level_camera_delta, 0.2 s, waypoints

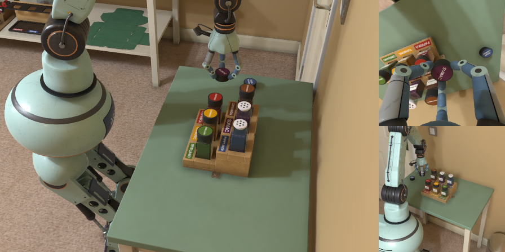R 99 781 1112, 0 100 1, 89 0 45, 39, tips 0 -27 146, 23 14 146, -25 15 146. Base. Camera 954, 0 67 74, 100 0 0

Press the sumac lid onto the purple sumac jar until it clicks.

R520473445499538500485t500513495i484489492m515491493
